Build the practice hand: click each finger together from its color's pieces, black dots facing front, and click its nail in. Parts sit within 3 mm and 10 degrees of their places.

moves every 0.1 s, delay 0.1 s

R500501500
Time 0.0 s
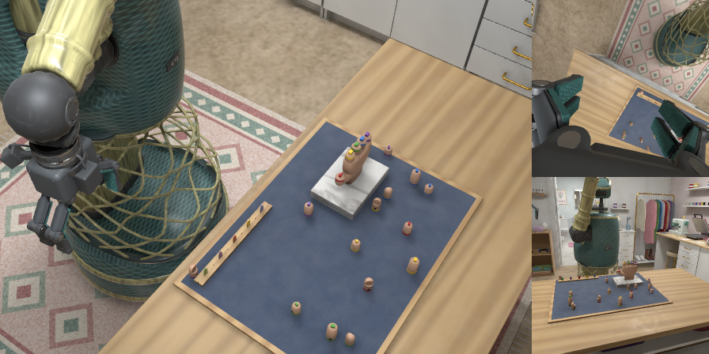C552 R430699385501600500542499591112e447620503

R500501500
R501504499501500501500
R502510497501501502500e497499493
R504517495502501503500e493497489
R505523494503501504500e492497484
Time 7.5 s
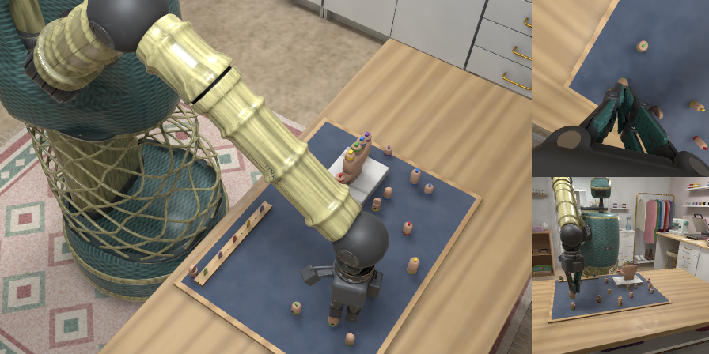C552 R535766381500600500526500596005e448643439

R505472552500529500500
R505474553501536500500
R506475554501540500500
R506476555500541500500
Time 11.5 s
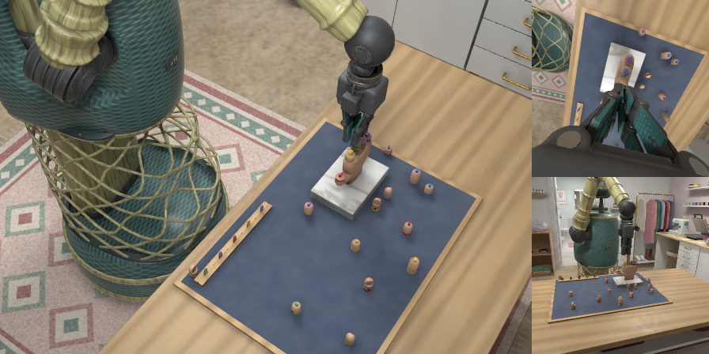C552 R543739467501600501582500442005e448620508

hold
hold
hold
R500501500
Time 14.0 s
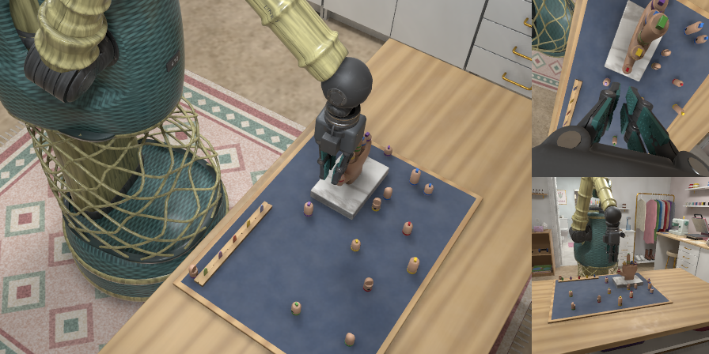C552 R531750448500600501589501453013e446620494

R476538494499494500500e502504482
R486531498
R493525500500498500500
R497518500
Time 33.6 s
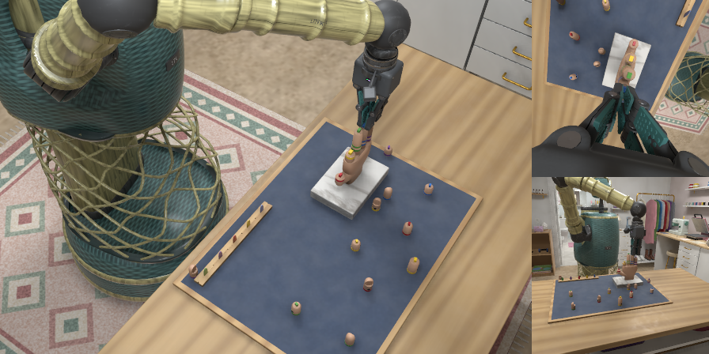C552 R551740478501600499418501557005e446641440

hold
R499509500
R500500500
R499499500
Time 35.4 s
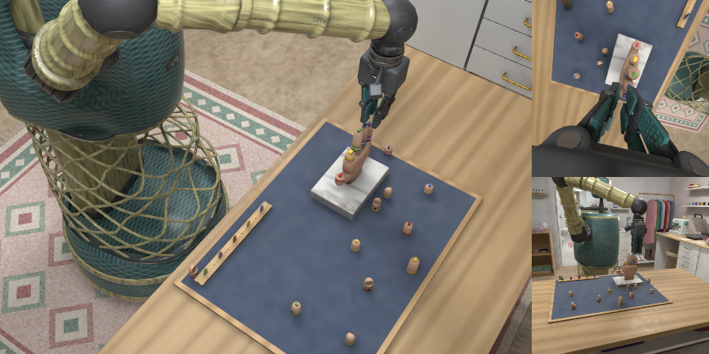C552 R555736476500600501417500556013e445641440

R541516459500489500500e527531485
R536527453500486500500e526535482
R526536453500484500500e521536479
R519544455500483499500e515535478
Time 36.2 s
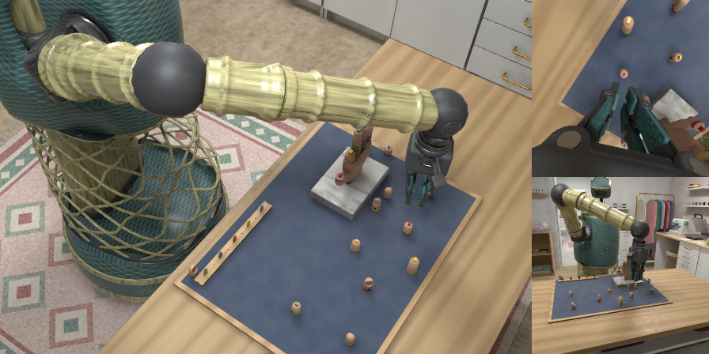C552 R575763444500600501403499522013e462667426

R500522499
R499514499
R499507500
R500504501
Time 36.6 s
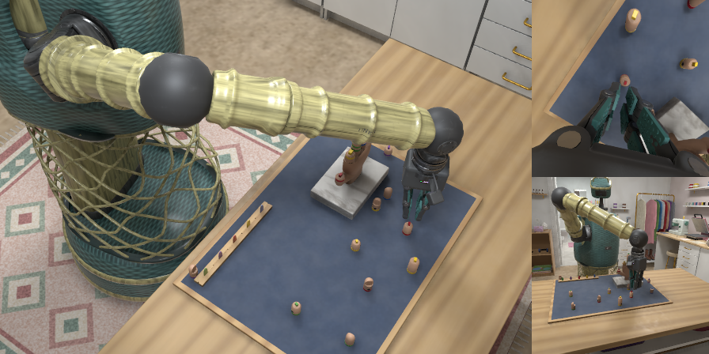C552 R575772443499600501402499520013e464671425

hold
hold
hold
R499506498
R498512496500499500500
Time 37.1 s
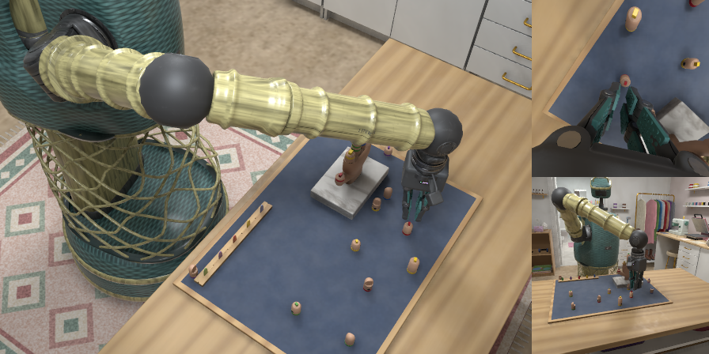C552 R575772444500600501402499520013e465672425

R498512496
R499508498
hold
hold
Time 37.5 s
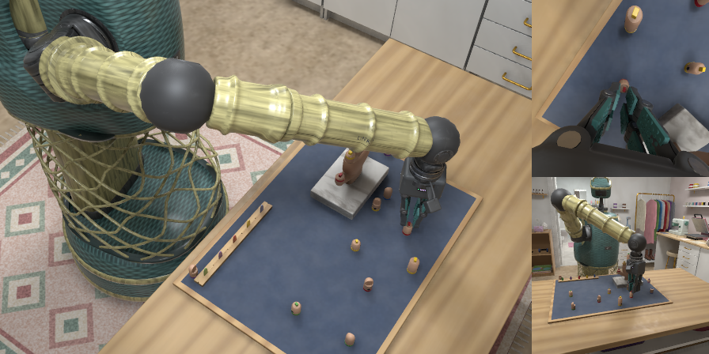C552 R574776442500600501402499520013e465673424

R500501500499500500487
hold
hold
hold
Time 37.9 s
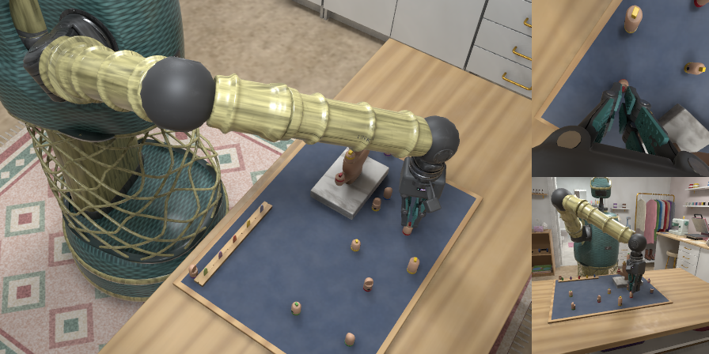C552 R574776442500600500402500520004e465673424

hold
hold
R500500500e498503497
R500498500e497502497
R500495501e497498499
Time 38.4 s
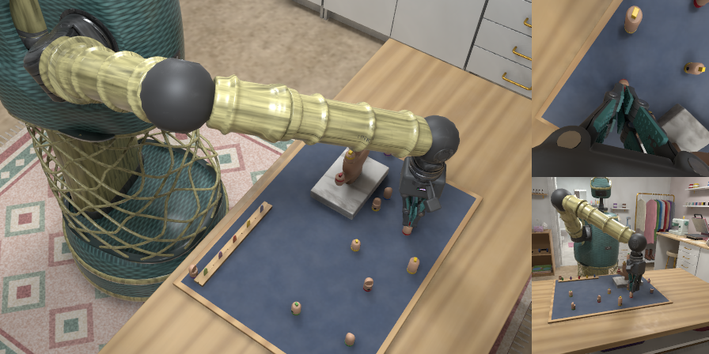C552 R574776442500600500402500520004e465674424

R500491502e497495501
R500488501500502500500
R499485500500505500500
R496482499500513500500
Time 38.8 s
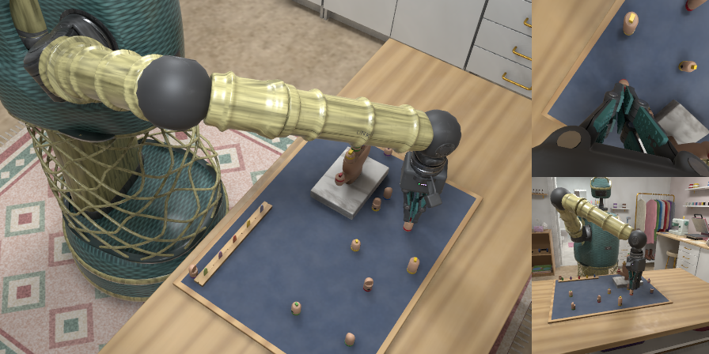C552 R574771442500600500402500522004e464672424

R493480499500522500500
R490479499500532500500
R487479498500539500500e486474510
R484481498500543500500e484473511
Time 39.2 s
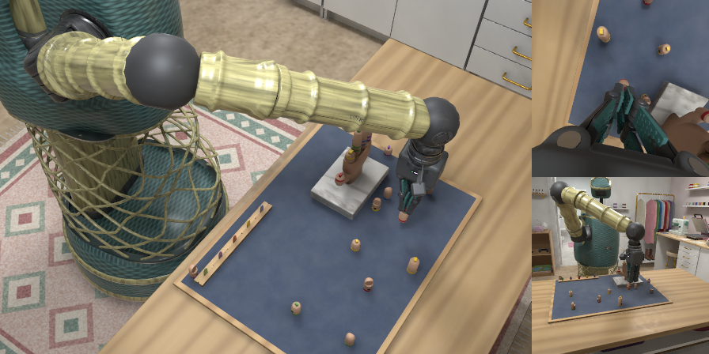C552 R571762442500600501418500557004e460664427

R481482499500546500500e483471515
R480484501500546500500e484469519
R480485502500546500500e484469522
R479486503500546500500e485470524
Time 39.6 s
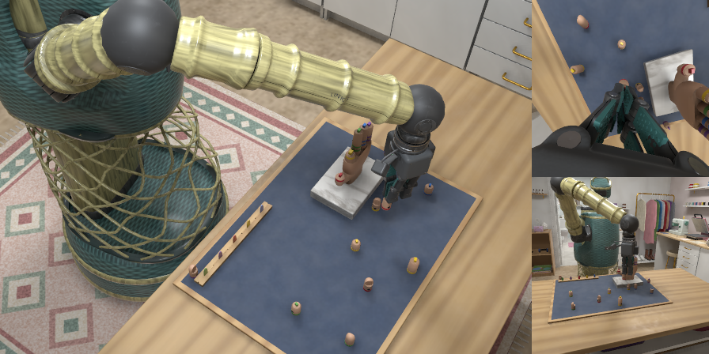C552 R563755442501600501472500596004e453652433

R477488504500547500500e485470527
R477489506500546500500e487470530
R477490507500546500500e488471533
R478491508500547501500e490473536
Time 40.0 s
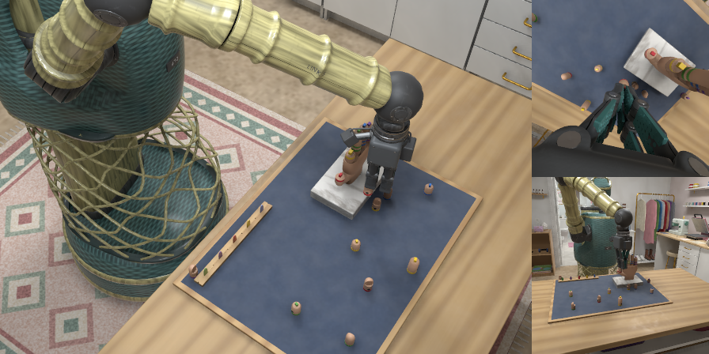C552 R553749443501600500541499591004e446638445

R479493509500546501500e493475539
R481494510500546500500e495476543
R482495511499546500500e497479544
R484496511500546500500
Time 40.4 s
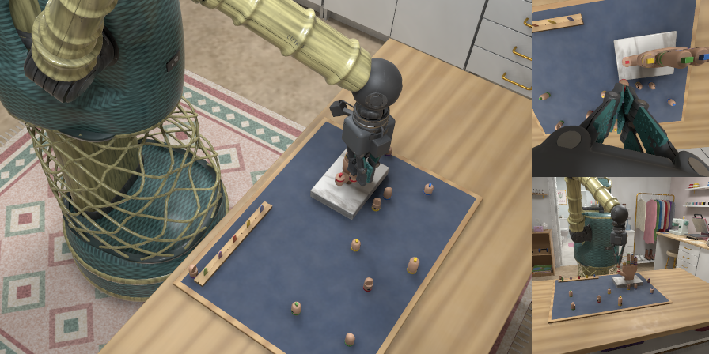C552 R544746447501600500590499543004e442627462

R486498510500546500500
R488499510500545500500
R489500510500542500500
R491501508500535500500e505496535
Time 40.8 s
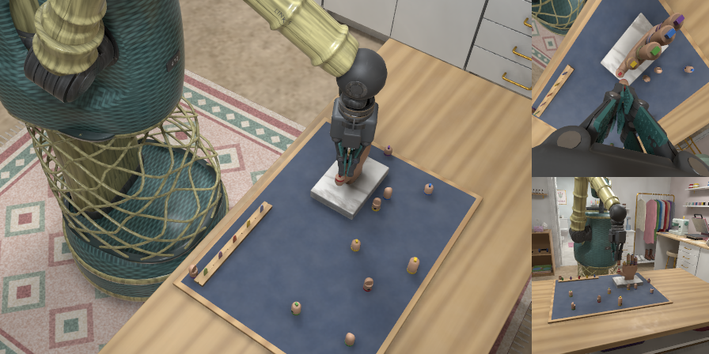C552 R538745452500600499597499475004e443621482

R493503507500527500500e504498526
R495505505500517500500
R497506504500508500500
R499509502
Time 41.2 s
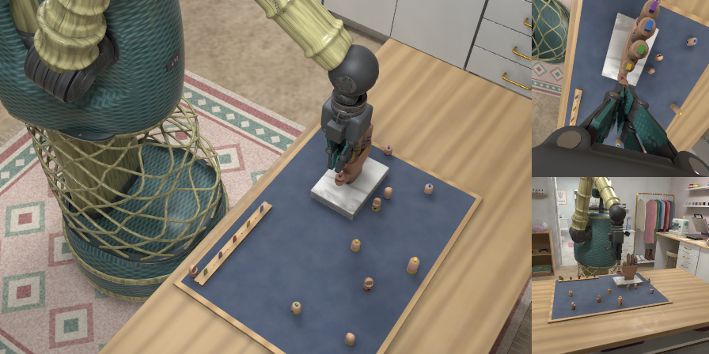C552 R535746455500600499583500443004e444619494

R500511500
R500511500
R500509501
R500506501
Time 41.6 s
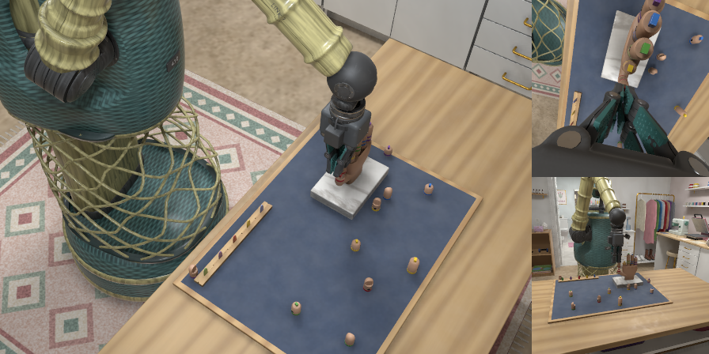C552 R535749455500600500582500443004e446620494

R500504500
hold
hold
hold
R499502501
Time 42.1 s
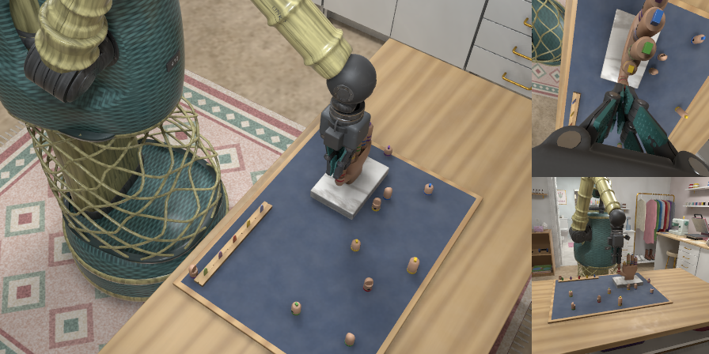C552 R535751455500600500582500443004e447621494

R499503501
R499504501
R500506500
R500509500
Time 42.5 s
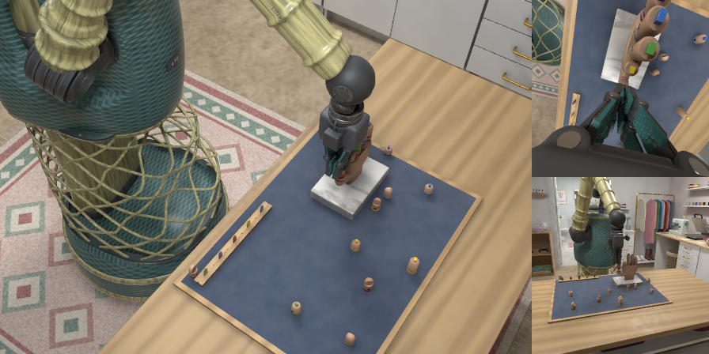C552 R535752455500600500582500443004e447621494

R500511500
R500514500
R500518501
R500519501
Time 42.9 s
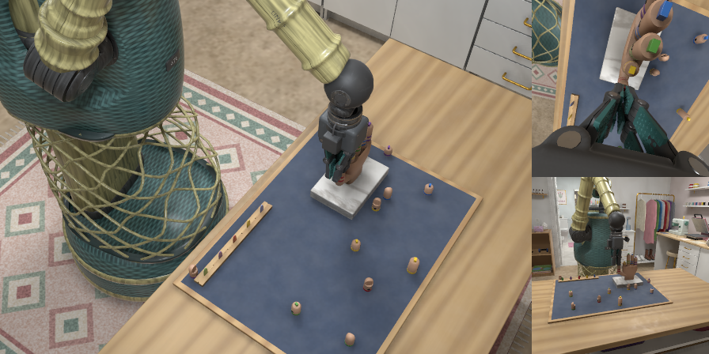C552 R535754455502600500582499443004e448621493

hold
hold
R499509501
R499501501
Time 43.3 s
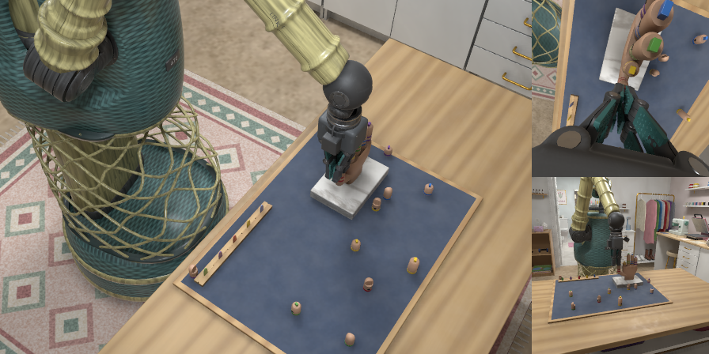C552 R535754455502600501582499443004e448621492

R499499501
hold
R500499501
hold
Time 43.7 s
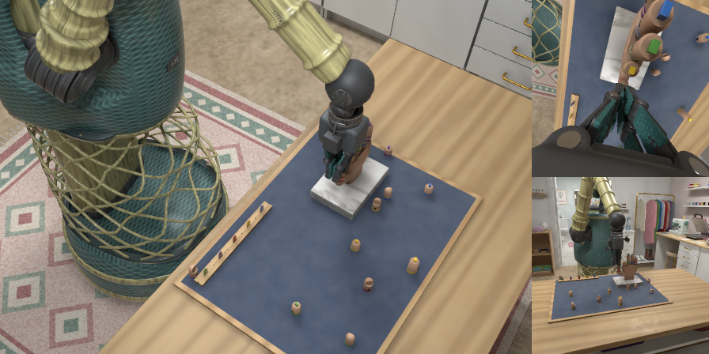C552 R535754455500600500582500443004e448622494

R500501500500500500500
hold
hold
hold
R500501500500500500510
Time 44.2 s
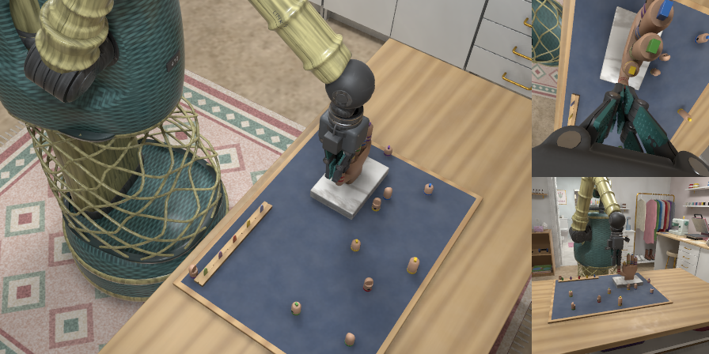C552 R535754455500600500582500443004e449622494

R500501500500500500507
hold
hold
R500500501
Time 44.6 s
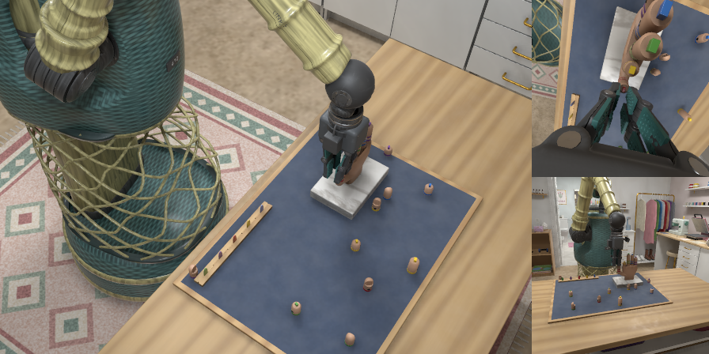C552 R535754455500600500582500443013e448622494

R500493501
R500484501
R505470502
R512459504
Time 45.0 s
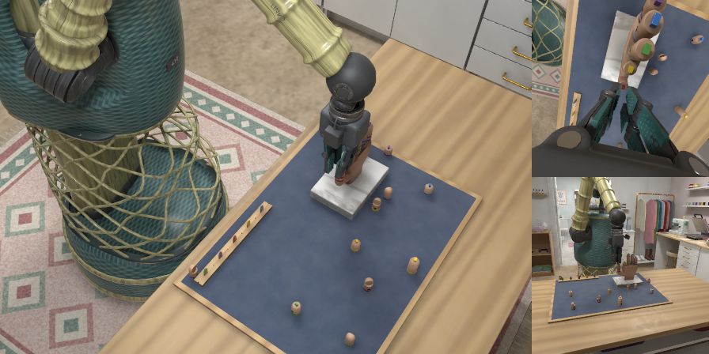C552 R535748455500600500582500443013e447620495

R527460512499498501500
R541470522499496501500e514506511
R549488533500493500500
R548504539500490500500
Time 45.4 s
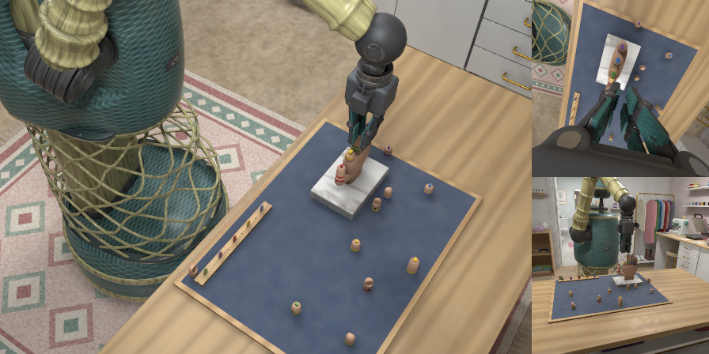C552 R549732462500600499584500446013e447620500

R540521543500489500500
R533535543500488500500
R523549537501487500500
R515557528501488499500e527520497
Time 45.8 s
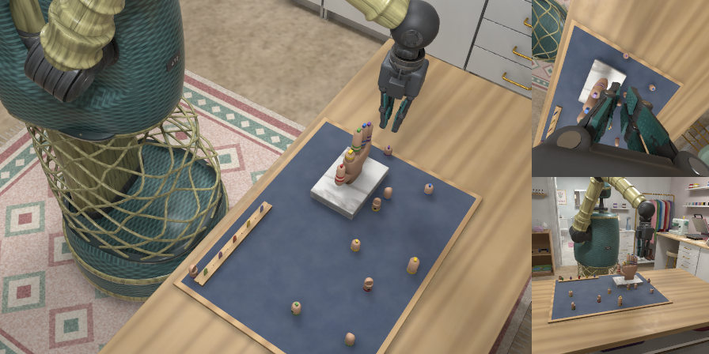C552 R563740478499600499591500459013e460627505

R508557519501490499500e524519494
R504552512500492499500e522518494
R501543507500495500500e518515495
R500534503500497500500e514512496
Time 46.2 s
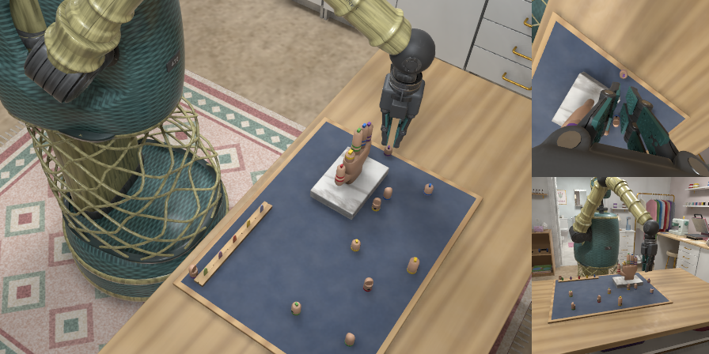C552 R568765487500600499597500474013e471636504

R500522501e509508497
R499514500e505504498
R499509500e503502499
R500505500e501501500
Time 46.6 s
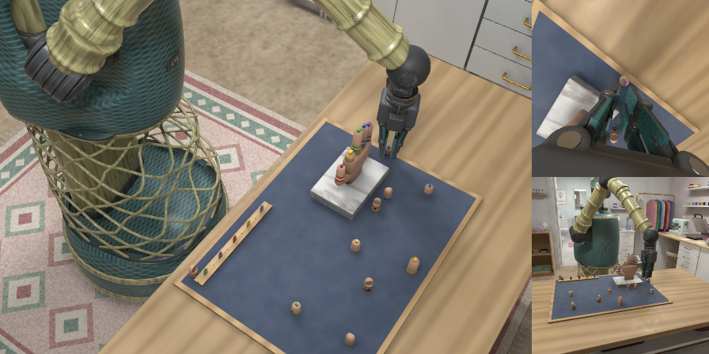C552 R568774488500600499597500476013e476640503

R500503500e500501500
Re499500500
hold
hold
R501506503
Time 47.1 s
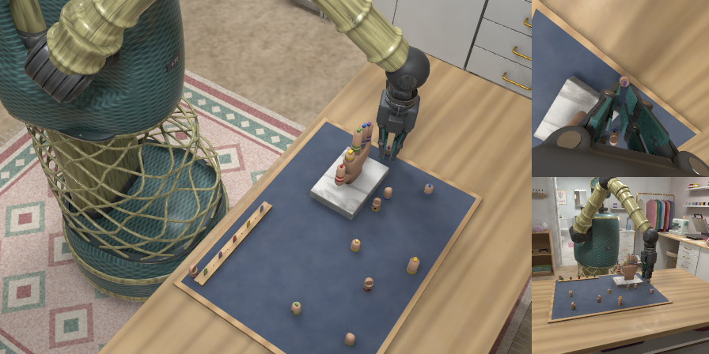C552 R568775488500600499597500476013e476641503

R502511505
R501511504
R500507502
hold
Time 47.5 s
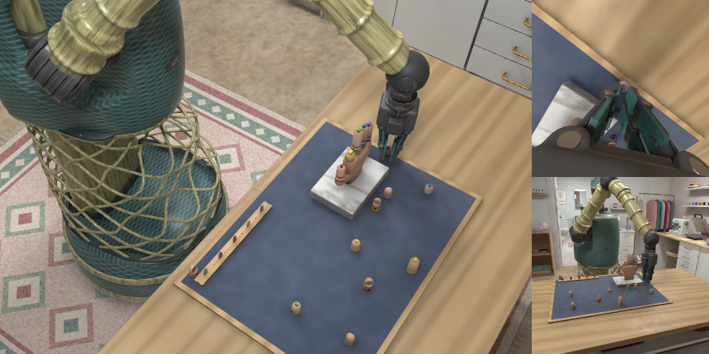C552 R568778489500600499597500476013e478642504

R500502500
R500502500500500500487
R500501500
hold
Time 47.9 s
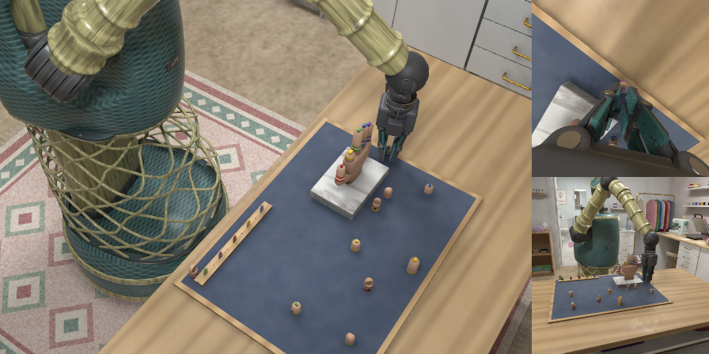C552 R568778489500600499597500476008e478642504

hold
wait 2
R500499500
R500496500
R500492500
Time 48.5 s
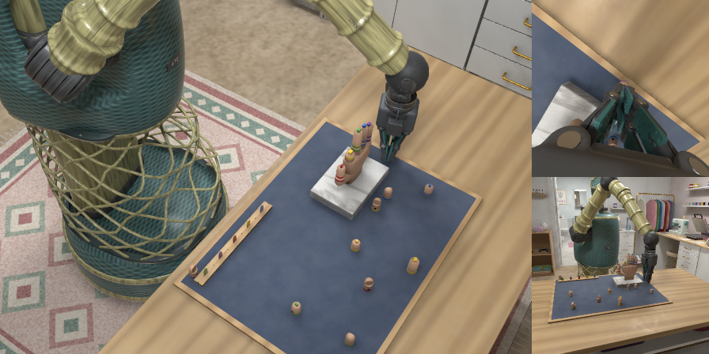C552 R568778489500600499597500476004e478642504

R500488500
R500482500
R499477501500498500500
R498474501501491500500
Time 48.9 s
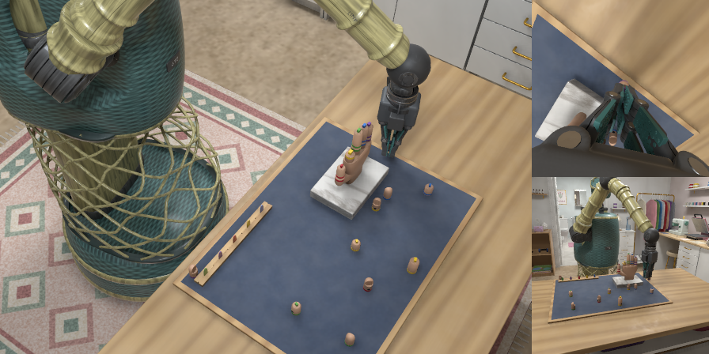C552 R568773489500600499597500476004e476640505

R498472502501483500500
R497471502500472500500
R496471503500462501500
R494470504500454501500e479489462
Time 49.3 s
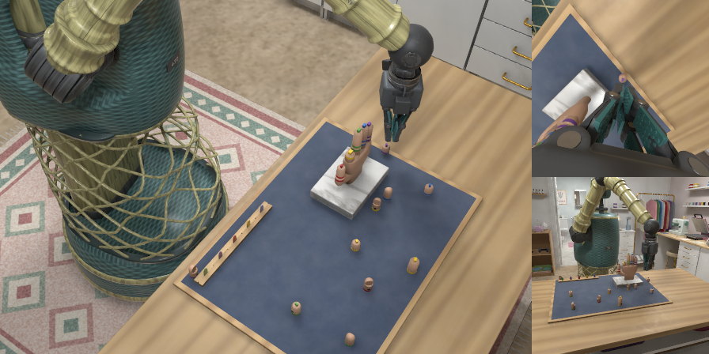C552 R568762490501600499600499495004e468634500

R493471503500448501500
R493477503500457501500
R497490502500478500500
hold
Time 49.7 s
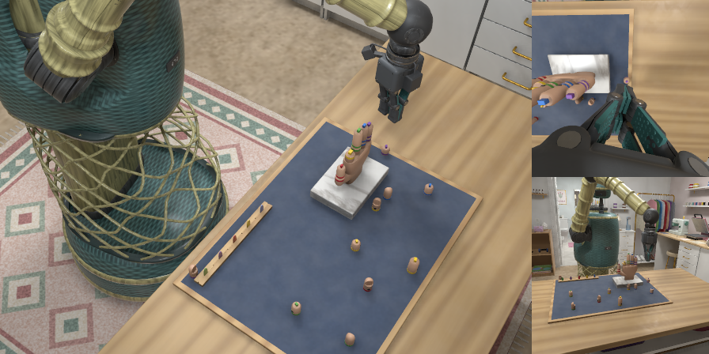C552 R564747491501600499576500565000e460630484

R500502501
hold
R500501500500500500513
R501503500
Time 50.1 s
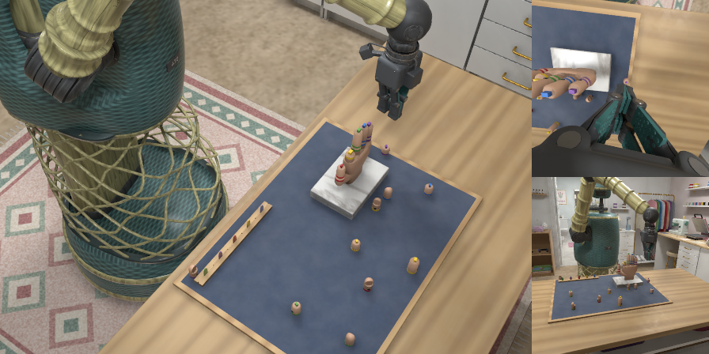C552 R564747491501600499572500569000e459630483

R502506499500501500500
R503512498500508500500
R505520496500516500500
R507529495500527500500
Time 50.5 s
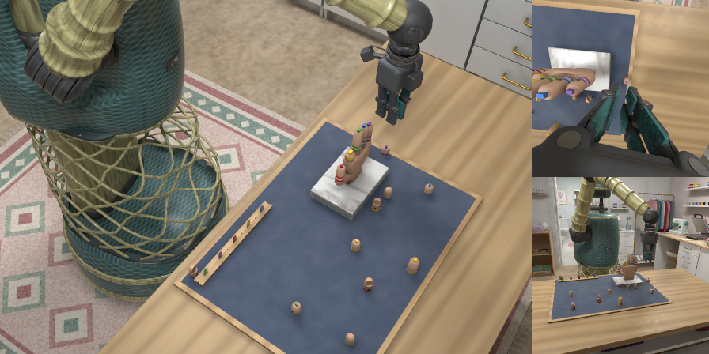C552 R565749491501600499575500566013e461631484

R507535495500538499500
R505535497499539499500
R502530499499534500500e517510525
R500525499500524500500
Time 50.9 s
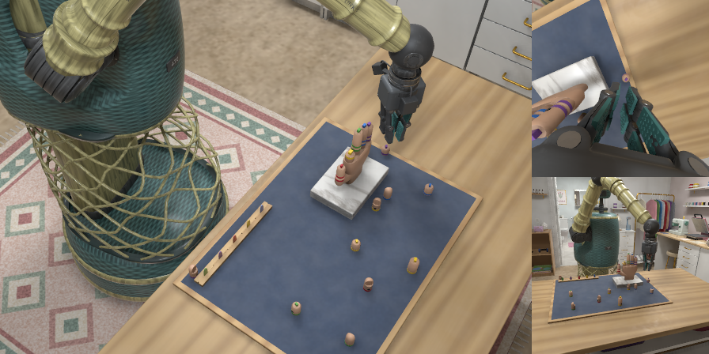C552 R568763489500600499598500522013e470636495

R499520499500513499500
R499515500500506499500
R500512501
R500509500
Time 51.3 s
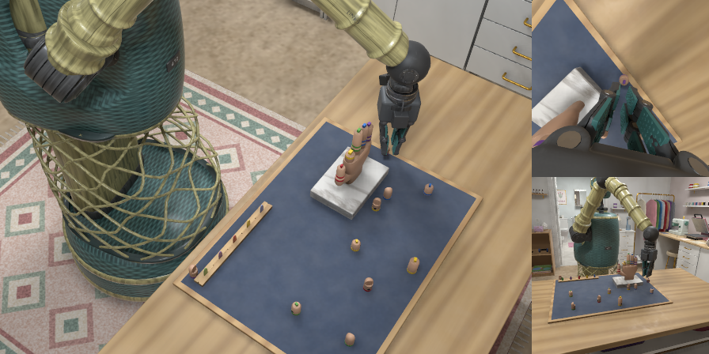C552 R568772489500600499600500497013e474639500

R500506500
hold
hold
hold
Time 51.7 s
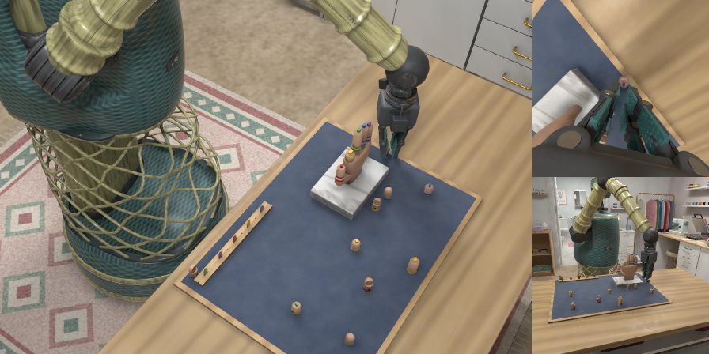C552 R568774489500600499600500497013e476640500

R500506502500498500500
R499511504500497500500
R500511503
R500508501
